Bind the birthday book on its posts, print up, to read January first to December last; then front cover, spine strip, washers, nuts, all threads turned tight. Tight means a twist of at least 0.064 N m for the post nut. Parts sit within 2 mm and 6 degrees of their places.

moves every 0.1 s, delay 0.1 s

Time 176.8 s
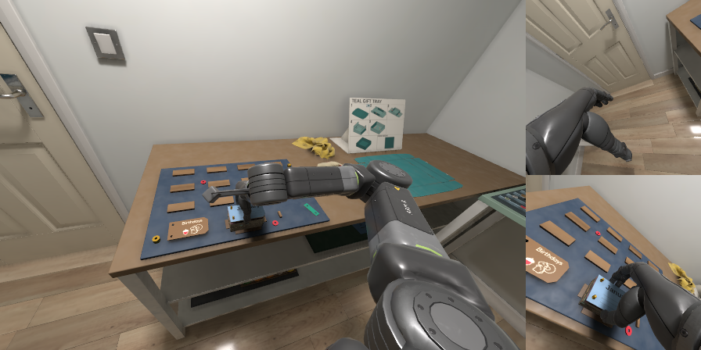C538 R497602337500600502472498596053t514512624i524579625m506580625r490543556l478542551e580563333 L362545225500600500561500420096t515512623i521394624m504394625r487393622l472396602e389548149 E462530

hold
R501501499500501499500
hold
hold
Rt503518498
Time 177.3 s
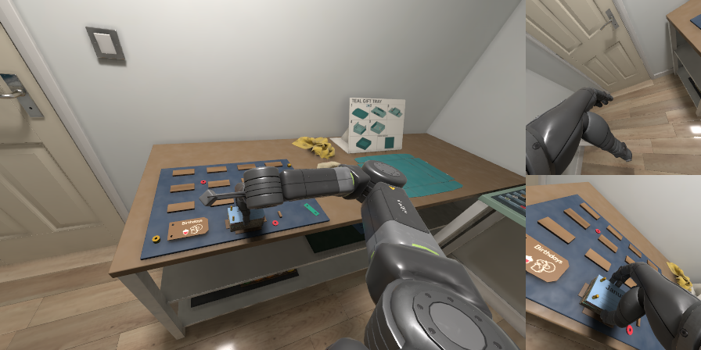C538 R497603337502600502473498596053t514512624i524579625m506580625r490543556l478542551e579564333 L362545225500600500561500420096t515512623i521394624m504394625r487393622l472396602e389548149 E462530

hold
hold
hold
R501500501
hold
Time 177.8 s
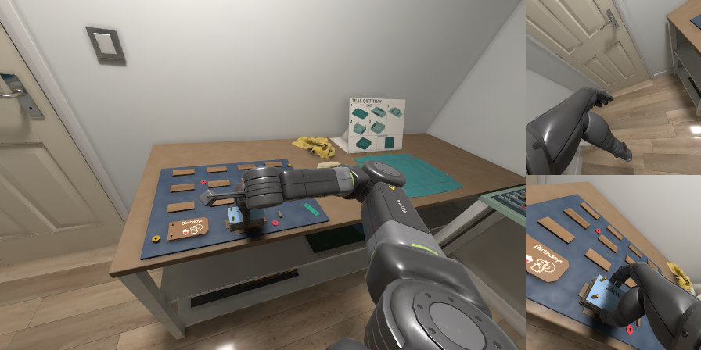C538 R497603337502600502473498596053t516512624i524579625m506580625r490543556l478542551e579564333 L362545225500600500561500420096t515512623i521394624m504394625r487393622l472396602e389548149 E462530

hold
R501499500
Rt500519498
Rt500509499i499495499m500496499
Rt501500500i500499500m500499500
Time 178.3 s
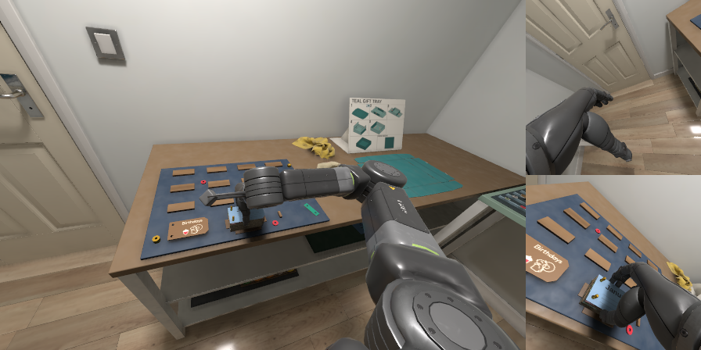C538 R498603337502600502473498596053t516512624i524579625m506580625r490543556l478542551e579564333 L362545225500600500561500420096t515512623i521394624m504394625r487393622l472396602e389548149 E462530

Rt500499500i500501500m500501500
Rt500499500i500502500m500502500
Rt500499500i500503500m500503500
Rt500498500i500503500m500503500
Rt500494500i500507500m500507500r500499502l501498502
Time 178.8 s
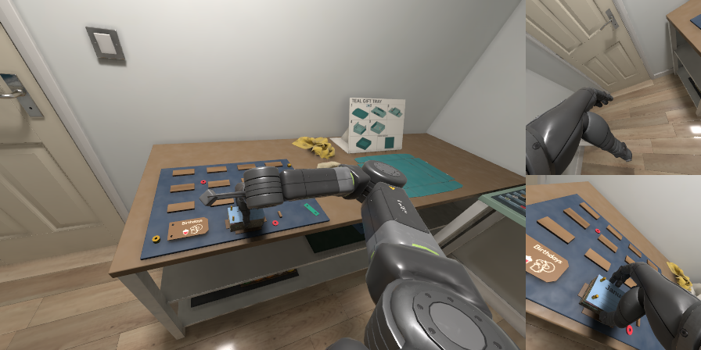C538 R498603337502600502473498596058t516509624i524582625m506582625r490543556l478542551e579564333 L362545225500600500561500420096t515512623i521394624m504394625r487393622l472396602e389548149 E462530

Rt500496500r500498506l500499503
Rr500499505l501498505
Rr500499503l500499503
R501496500r500500502
R501489500t499500500r500500502l501499503
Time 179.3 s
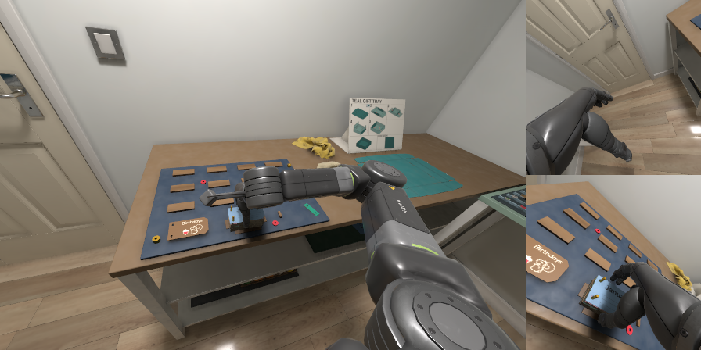C538 R497603337502600502473498596069t516505624i524588625m506588625r490541561l478540555e579564333 L362545225500600500561500420096t515512623i521394624m504394625r487393622l472396602e389548149 E462530

R495481498r500500502
R485474495r500500502
R469477491500499501500r500500502l500500502
R455486488499499501500r500500502e446490514
R446498485499499501500e440483512
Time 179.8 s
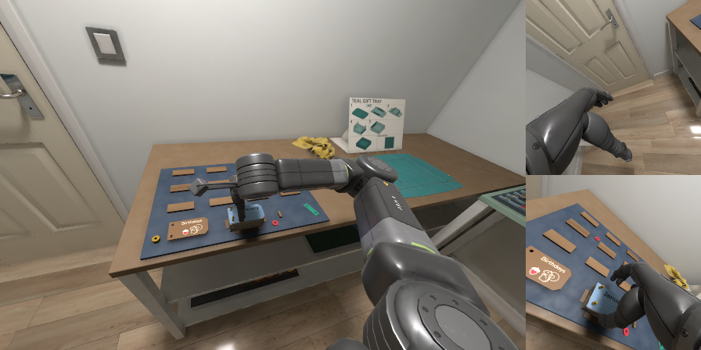C538 R492595335502600502473498596069t515504624i524588625m506589625r490541564l479539559e571562336 L362545225500600500561500420096t515512623i521394624m504394625r487393622l472396602e389548149 E462530

R443504484r500499501e437480508
R446511484500499501500e441492503
R451516486500499502500e448504499
R461516489
R472513492
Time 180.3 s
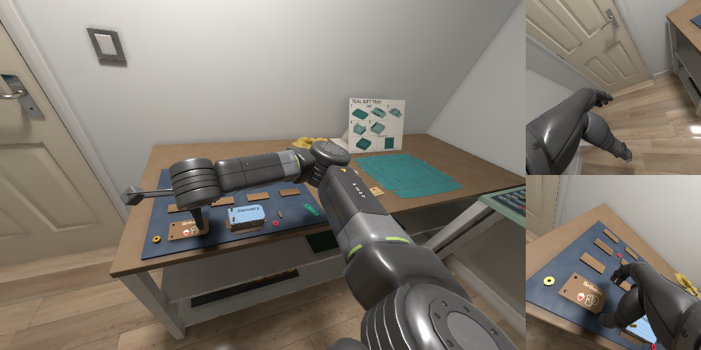C538 R464599328500600501472499596069t515505624i524588625m506589625r490540566l479539560e540558339 L362545225500600500561500420096t515512623i521394624m504394625r487393622l472396602e390548149 E462530

R485507495
hold
hold
R501499500
hold
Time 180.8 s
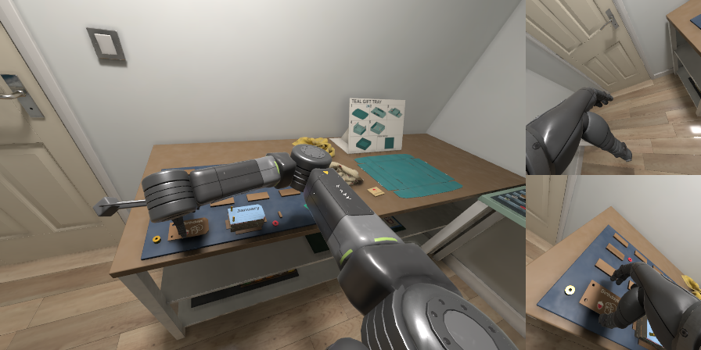C538 R458602326500600501472498596069t515505624i524588625m506589625r490540566l479539560e535560339 L362545225500600500561500420096t515512623i521394624m504394625r487393622l472396602e390548149 E462530

hold
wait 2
R502504500
R502509500
R501515500
R501517500
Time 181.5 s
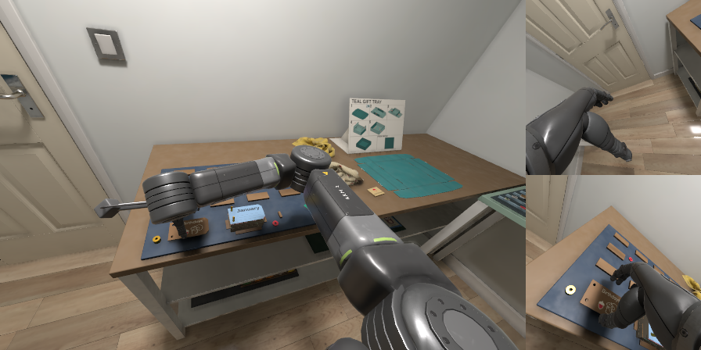C538 R458604326500600502472498596069t515505624i524588625m506589625r490540566l479539560e535561339 L362545225500600500561500420096t515512623i521394624m504394625r487393622l472396602e390548149 E462530

R501517500
R501513500
R501508500
hold
hold
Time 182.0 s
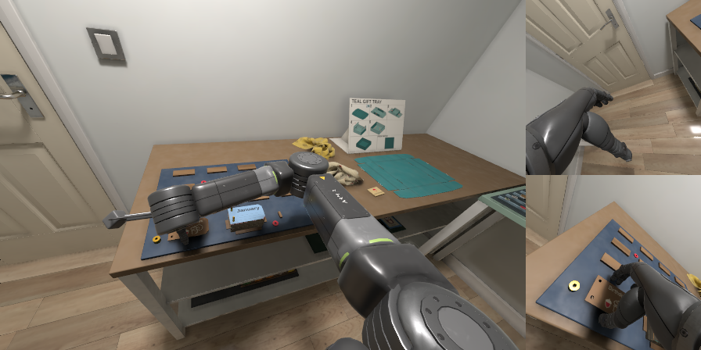C538 R458611326500600502472498596069t515505624i524588625m506589625r490540566l479539560e536565338 L362545225500600500561500420096t515512623i521394624m504394625r487393622l472396602e390548148 E462530

hold
Rt500503500i500496500m500497500
Rt500509500i500490500m500492500
Rt500512500i500487500m500488500
Rt500512500i500495500m500489500
Rt500499500i500501500m500499500
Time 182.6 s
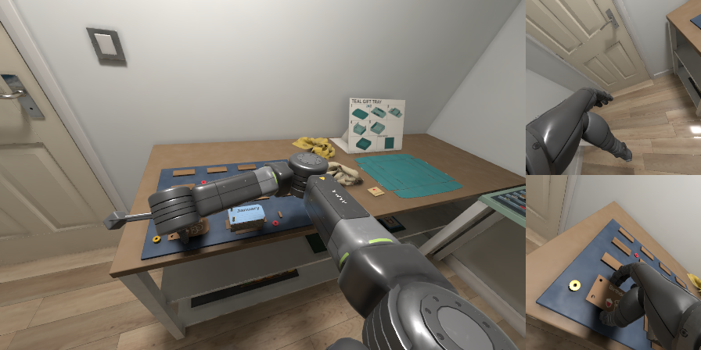C538 R458611326500600502471498596055t515511624i524581625m506582625r490540566l479539560e536565338 L362545225500600500561500420096t515512623i521394624m504394625r487393622l472396602e390548149 E462530

Rt501506500i499497500m500499499r500500499l500500499
Rt501513499i499493500m500495499r500500497l501500497
Rt501519498i499490499m500492498
R502498500r500500497l501501497
R502492500t501519498i499490499m500491498r500500497l501501497
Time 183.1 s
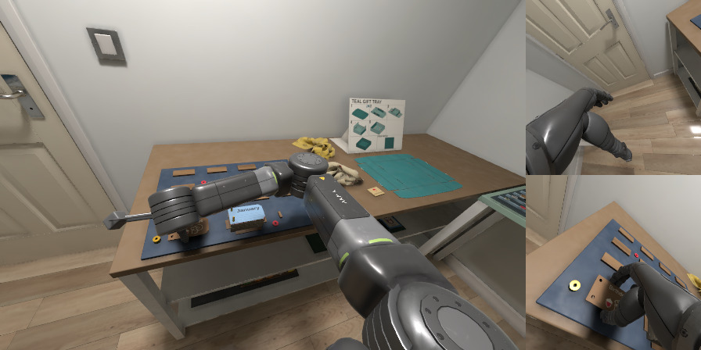C538 R458611326500600502471498596053t515512624i524580625m506580625r490540563l479539557e536565338 L362545225500600500561500420096t515512623i521394624m504394625r487393622l472396602e390548149 E462530

R502485500e500489501
R505475501r500500497l500500498
R512469503r500501497l500500498
R527468507
R541473510r500501497l500501498
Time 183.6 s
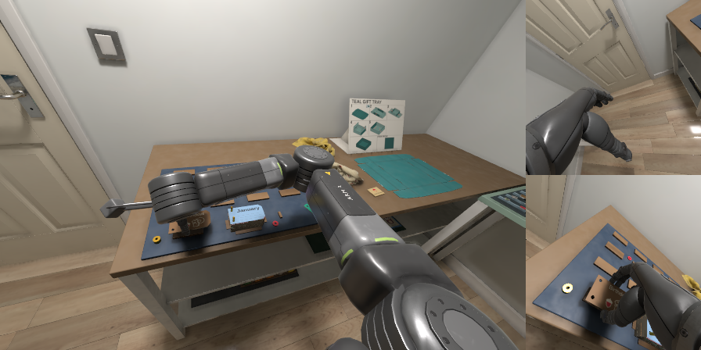C538 R460602327500600502471498596053t515512625i524579625m506580625r490540559l479540553e537560339 L362545225500600500561500420096t515512623i521394624m504394625r487393622l472396602e390548149 E462530

R552481514
R555489515e561493498
R556494515r500501499l500501499
R555497514
R553500514
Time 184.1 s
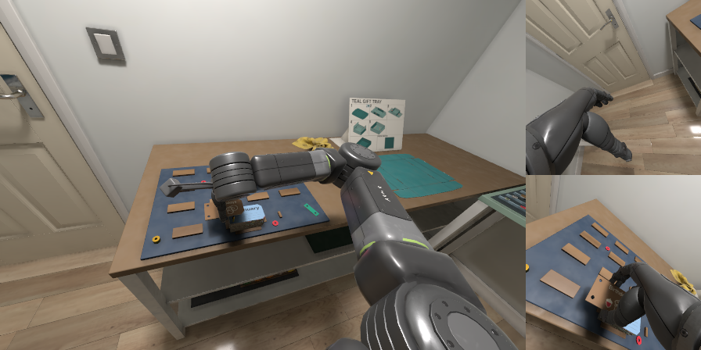C538 R487595334499600502471498596053t515512625i524579625m506580625r490542556l478541551e569556337 L362545225500600500560500420096t515512623i521394624m504394625r487393622l472396602e389548148 E462530

R548502513r499501499
R537504510
R523505506
R511504503
hold
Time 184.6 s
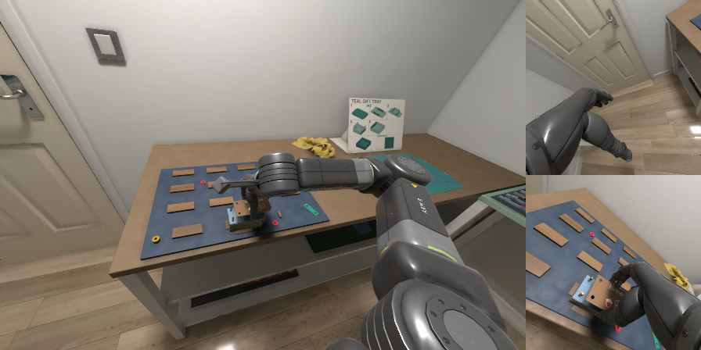C538 R502597338499600502471498596053t515512625i524579625m506580625r490542556l478542551e586557330 L362545225500600500561500420096t515512623i521394624m504394625r487393622l472396602e389548149 E462530

hold
hold
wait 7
R496499498
R491499497
R488501496
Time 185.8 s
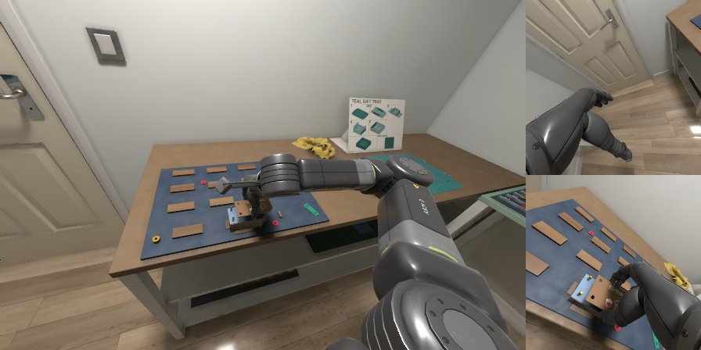C538 R502597338500600501472498596053t515512625i524579625m506580625r490542556l478542551e587557330 L362545225500600500561500420096t515512623i521394624m504394625r487393622l472396602e389548149 E462530

R489502497
R493504498
R497504499500501501500
R500504500
R501503500
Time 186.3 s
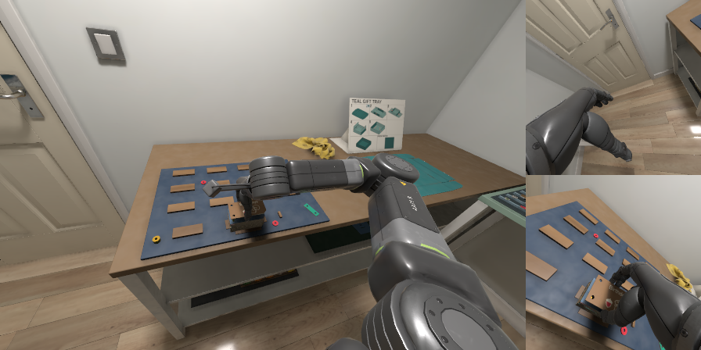C538 R498599337500600501472499596053t515512625i524579625m506580625r490542556l478542551e582558333 L362545225500600500561500420096t515512623i521394624m504394625r487393622l472396602e389548148 E462530

R501502500
hold
hold
hold
hold
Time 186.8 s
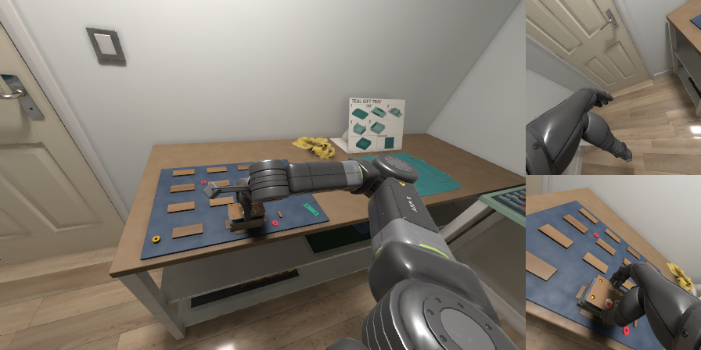C538 R498600337499600502472498596053t515512625i524579625m506580625r490542556l478542551e582559333 L362545225500600500561500420096t515512623i521394624m504394625r487393622l472396602e389548149 E462530

hold
hold
R501502500
R501503500e500498500
R501504500500501499500e498498501
